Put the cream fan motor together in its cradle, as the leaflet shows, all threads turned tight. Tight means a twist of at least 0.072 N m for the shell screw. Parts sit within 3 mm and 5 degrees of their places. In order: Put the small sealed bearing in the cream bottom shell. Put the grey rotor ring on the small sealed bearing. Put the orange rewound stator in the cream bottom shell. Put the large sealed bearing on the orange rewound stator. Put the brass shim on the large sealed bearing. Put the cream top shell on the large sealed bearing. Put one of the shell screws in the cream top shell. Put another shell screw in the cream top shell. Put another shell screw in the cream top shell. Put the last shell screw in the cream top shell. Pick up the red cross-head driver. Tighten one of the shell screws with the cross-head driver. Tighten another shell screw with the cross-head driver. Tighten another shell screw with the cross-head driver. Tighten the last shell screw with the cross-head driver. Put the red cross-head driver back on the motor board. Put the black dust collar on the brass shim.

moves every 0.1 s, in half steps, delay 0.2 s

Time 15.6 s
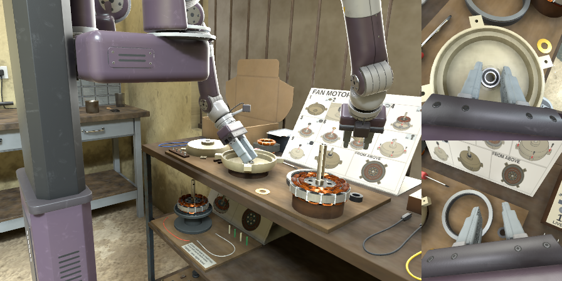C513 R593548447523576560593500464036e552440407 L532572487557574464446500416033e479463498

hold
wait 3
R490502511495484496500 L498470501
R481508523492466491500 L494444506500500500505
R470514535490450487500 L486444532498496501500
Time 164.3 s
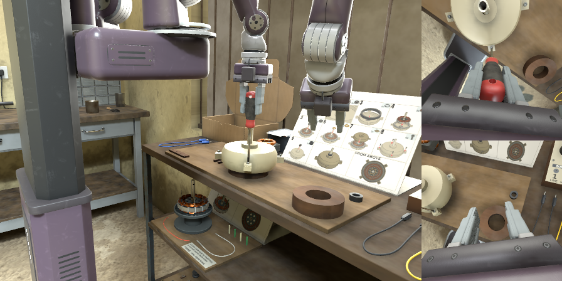C513 R565532426530577557588500453046e545419392 L528531464500600500588501453032e489414468

L496498500500382500500
L496498500500382500500
L496498500500382500500
L496500500500380500500
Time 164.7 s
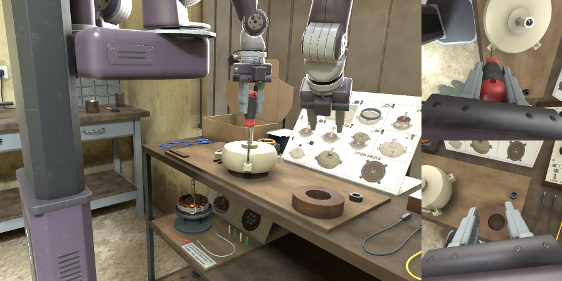C513 R565532426530577557588500453046e545419392 L527530464500600500588500547032e489414468

L496498500501382502500
L497498499501382502500
L497498499500382500500
L496498498500382500500
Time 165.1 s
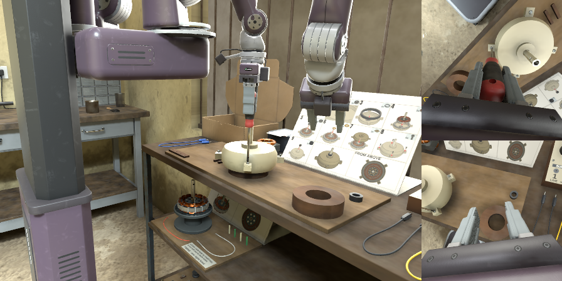C513 R565532426530577557588500453046e545419392 L527531464500600500531500595032e489414468

L496498498500382500500
L497498499502382499500
L497498499502380499500
L497498499500382500500
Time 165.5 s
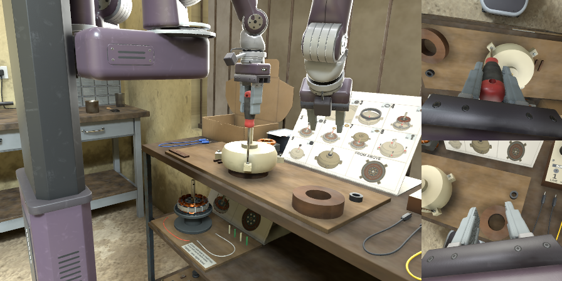C513 R565532426530577557588500453046e545419392 L527531463499600500437500578032e489414468

L499498498500382500500
L500498500502382499500
L498498501502382499500
L498498501499382498500
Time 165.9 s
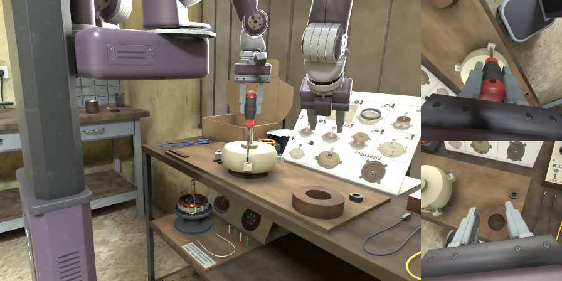C513 R565532426530577557588500453046e545419392 L527530463499600500400499501032e489414467

L498498501499382498500
L498500501502390499500
L498504501503430501500
L497508499500482500500
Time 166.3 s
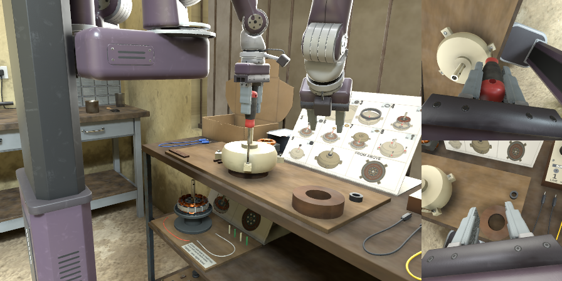C513 R565532426530577557588500453046e545419392 L527531463500600499427500431032e489414468

L496506500500544500500
L496506500500594500500
L496506500498616501500
L494506501498620501500
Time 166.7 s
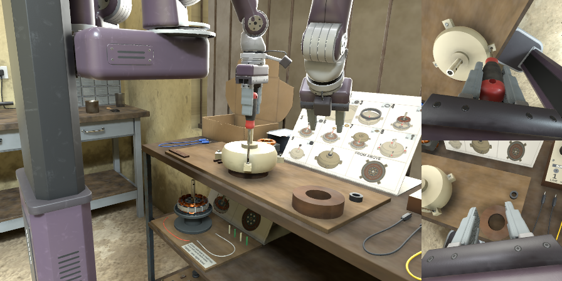C513 R565532426530577557588500453046e545419392 L527531463500600500433501426032e489415467

Re498500501 L494506501499620498500e507498500
L494506501500620500500
L497506502500622500500
L495506503500622500500
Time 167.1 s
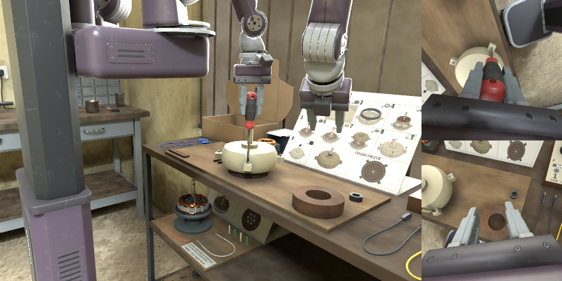C513 R565532426530577557588500453046e545419392 L527531463501600500400501503032e490414467

L495506503500620500500
L495506503500620500500
L497506502500620500500
L497506502500622500500
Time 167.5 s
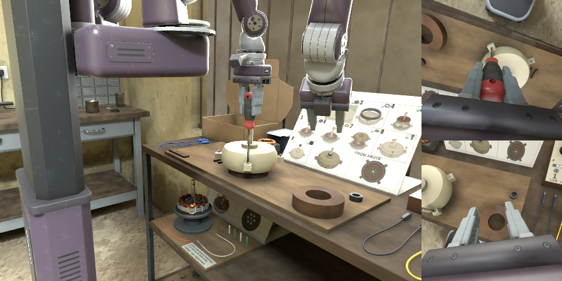C513 R565532426530577557588500453046e545419392 L527531463500600500431500573032e490414468

L497506502500622500500
L498506504499622498500
L498506504499622498500
L498506501499620498500
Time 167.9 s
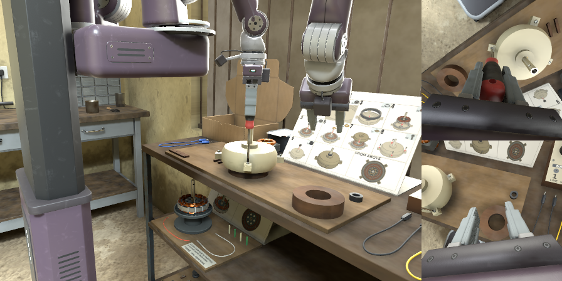C513 R565532426530577557588500453046e545419392 L527531464499600500523500597032e490414468

L498506501502622499500
L498506501501620497500
L498506501499622498500
L500506500499620498500
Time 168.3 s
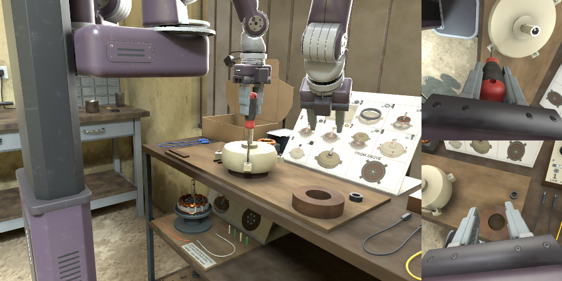C513 R565532426530577557588500453046e545419392 L527531464499600500584501554032e490414468

L499506498499620498500
L497506499499612498500
L497506499499574498500
hold
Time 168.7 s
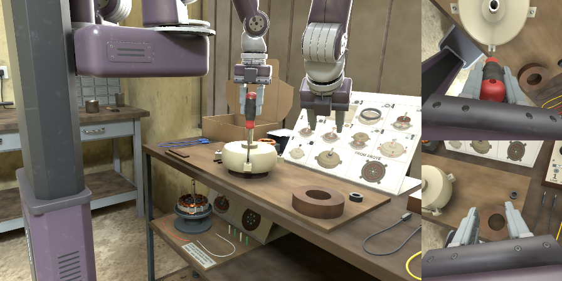C513 R565532426530577557588500453046e545419392 L527531464499600500595501469032e490415468

hold
hold
L497500499
L497494499499494498500
L497494502499452498500
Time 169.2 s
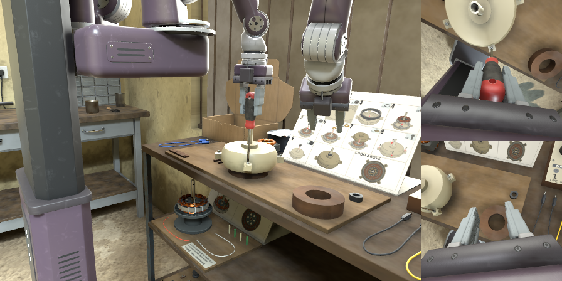C513 R565532426530577557588500453046e545419392 L527531464499600501581501441032e490415467

L497494502499408498500
L497496499500386500500
L496498500500382500500
L496498500500382500500
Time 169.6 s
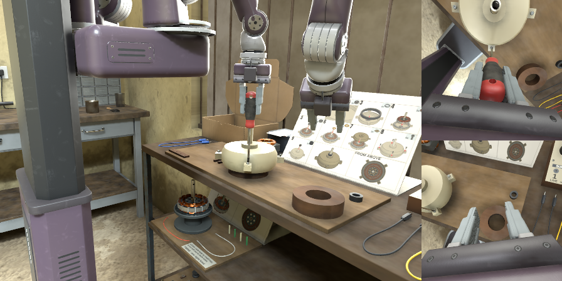C513 R565532426530577557588500453046e545419392 L527531464500600500598500483032e490414468

L496498500500382500500
L496498500501382502500
L496498500501382502500
L496498500500382500500
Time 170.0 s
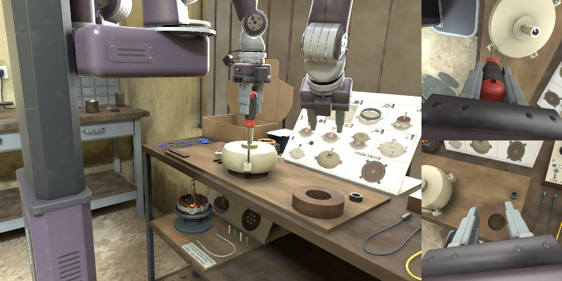C513 R565532426530577557588500453046e545419392 L527531464500600500576500565032e489414468

L497498499500380500500
L497498499500382500500
L497498499500382500500
L497498499502382499500
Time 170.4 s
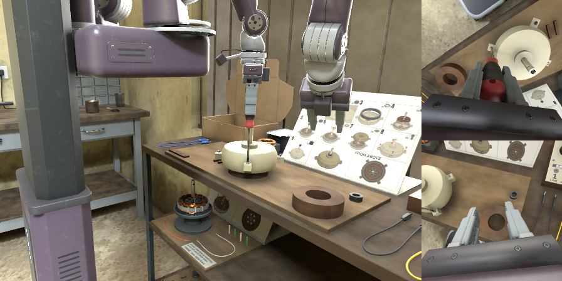C513 R565532426530577557588500453046e545419392 L527531464499600500498500600032e489414468

L497498499502384499500
L497498499500382500500
L497498499499382498500
L497498499500380500500
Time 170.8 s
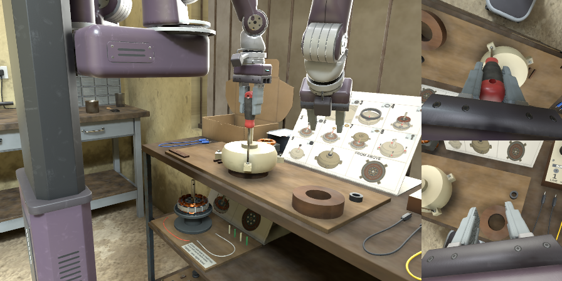C513 R565532426530577557588500453046e545419392 L527531463500600500422500562032e489414467

L497498499500382500500
L498498501502382499500
L498498501502382499500
L499498498500382500500
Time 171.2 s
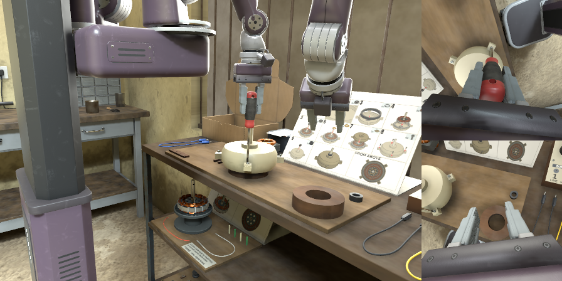C513 R565532426530577557588500453046e545419392 L527531463500600500402500479032e489414467

L498500501500390500500
L498504501502430499500
L497508499
L497508499500496500500
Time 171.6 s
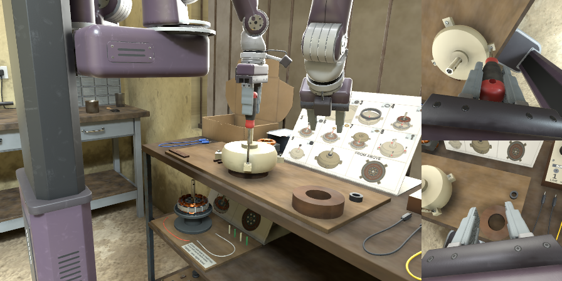C513 R565532426530577557588500453046e545419392 L527531463500600500443500418032e490414467

hold
hold
L496506500497550499500
L496506500497600499500
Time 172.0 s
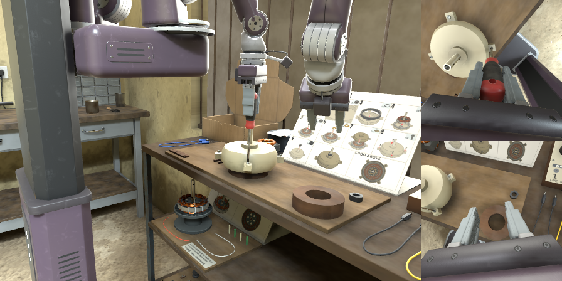C513 R564532426530577557588500453046e545419392 L527531463500600501453501412032e490415467

L493506500500620500500
L493506500500620500500
L494506501500624500500
L495506503498624501500
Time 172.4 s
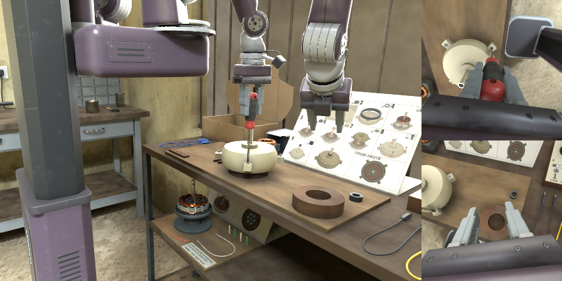C513 R565532426530577557588500453046e545419392 L527531463500600500413500451032e490414467

L495506503498622501500
L495506503500620500500
L497506502500624500500
L497506502500622500500
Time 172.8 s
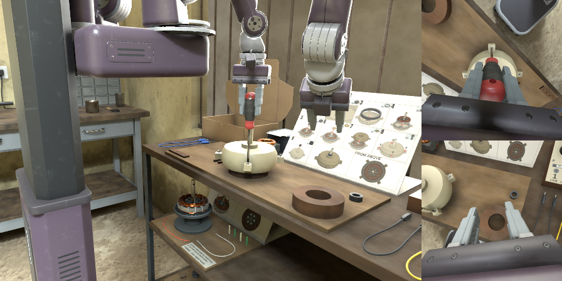C513 R565532426530577557588500453046e545419392 L527531463500600499412500547032e490414468

L497506502500622500500
L497506502499620498500
L497506502499608498500
L497506502499588498500
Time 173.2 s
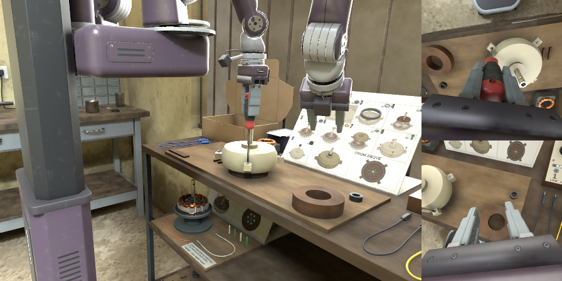C513 R565532426530577557588500453046e545419392 L527532463499600500481500598032e490415468

L498506501502570499500
L498506501502556499500
L498506501499550498500
L498506504499548498500
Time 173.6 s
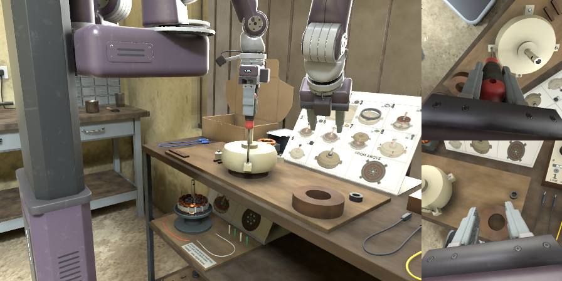C513 R565532426530577557588500453046e545419392 L527532464499600500535500594032e490415468

L498506501499548498500
L498506501500548500500
L498506501500536500500
L498506501499524498500
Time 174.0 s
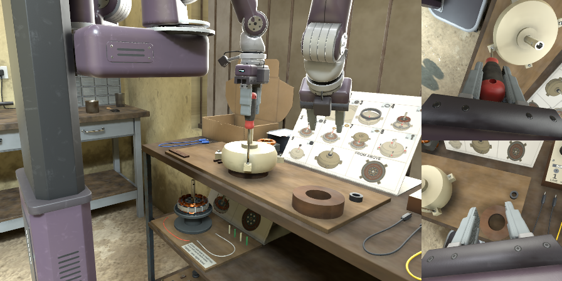C513 R564532426530577557588500453046e545419392 L527532464499600500565501576032e490415468

L496506500501520497500
L497506499501518497500
L498506501500518500500
L498506501500518500500
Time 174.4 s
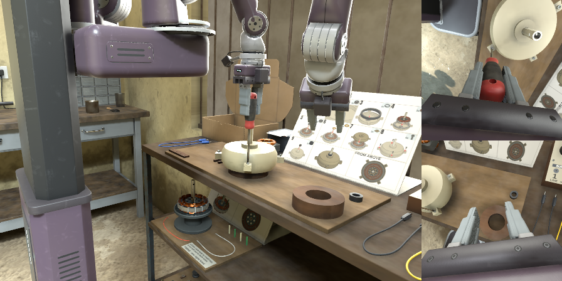C513 R564532426530577557588500453046e545419392 L527532464500600500580500560032e490415468

L498498501500500500500
hold
hold
hold
